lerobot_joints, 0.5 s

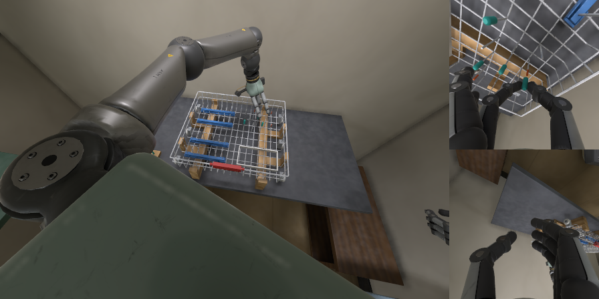R joints 107 98 -109 107 -54 19 -43, 494 -451 267, 46 45 -77, -81 57 -16, 25, tips 0 -22 145, 23 20 147, 0 21 146, -23 20 147. L joints 89 23 -99 43 -70 16 -17, 726 229 186, 13 -24 -96, 63 77 -10, 5, tips 0 13 145, 23 -87 140, 0 -9 146, -23 -87 140. Torso joints 849. Base. Camera 113 35 731, 45 29 -85, 54 -84 0
{"right_j1.pos": 106.7, "right_j2.pos": 97.5, "right_j3.pos": -108.9, "right_j4.pos": 107.3, "right_j5.pos": -53.9, "right_j6.pos": 18.7, "right_j7.pos": -43.2, "right_grip.pos": 20, "right_thumb_x.pos": 0.0, "right_thumb_y.pos": -22.0, "right_thumb_z.pos": 144.9, "right_index_x.pos": 23.0, "right_index_y.pos": 20.3, "right_index_z.pos": 146.6, "right_middle_x.pos": 0.0, "right_middle_y.pos": 20.6, "right_middle_z.pos": 146.3, "right_ring_x.pos": -23.0, "right_ring_y.pos": 20.4, "right_ring_z.pos": 146.5, "left_j1.pos": 88.6, "left_j2.pos": 23.3, "left_j3.pos": -99.0, "left_j4.pos": 42.6, "left_j5.pos": -70.3, "left_j6.pos": 16.3, "left_j7.pos": -16.5, "left_grip.pos": 4, "left_thumb_x.pos": 0.0, "left_thumb_y.pos": 13.2, "left_thumb_z.pos": 145.1, "left_index_x.pos": 23.0, "left_index_y.pos": -87.1, "left_index_z.pos": 140.4, "left_middle_x.pos": 0.0, "left_middle_y.pos": -9.0, "left_middle_z.pos": 146.4, "left_ring_x.pos": -23.0, "left_ring_y.pos": -86.6, "left_ring_z.pos": 140.4, "t1.pos": 849.4, "forward.pos": 0.0, "left.pos": 0.0, "turn_left.pos": 0.0}

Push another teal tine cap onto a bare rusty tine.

{"right_j1.pos": 106.7, "right_j2.pos": 97.5, "right_j3.pos": -108.9, "right_j4.pos": 107.4, "right_j5.pos": -53.9, "right_j6.pos": 18.7, "right_j7.pos": -43.2, "right_grip.pos": 20, "right_thumb_x.pos": 0.0, "right_thumb_y.pos": -22.0, "right_thumb_z.pos": 144.9, "right_index_x.pos": 23.0, "right_index_y.pos": 21.1, "right_index_z.pos": 146.4, "right_middle_x.pos": 0.0, "right_middle_y.pos": 20.4, "right_middle_z.pos": 146.3, "right_ring_x.pos": -23.0, "right_ring_y.pos": 20.6, "right_ring_z.pos": 146.6, "left_j1.pos": 88.4, "left_j2.pos": 20.5, "left_j3.pos": -101.2, "left_j4.pos": 38.4, "left_j5.pos": -71.1, "left_j6.pos": 17.5, "left_j7.pos": -17.7, "left_grip.pos": 0, "left_thumb_x.pos": 0.0, "left_thumb_y.pos": 8.8, "left_thumb_z.pos": 143.2, "left_index_x.pos": 23.0, "left_index_y.pos": -86.8, "left_index_z.pos": 140.6, "left_middle_x.pos": 0.0, "left_middle_y.pos": -2.8, "left_middle_z.pos": 143.7, "left_ring_x.pos": -23.0, "left_ring_y.pos": -87.0, "left_ring_z.pos": 140.2, "t1.pos": 849.4, "forward.pos": -0.1, "left.pos": 0.0, "turn_left.pos": 0.0}
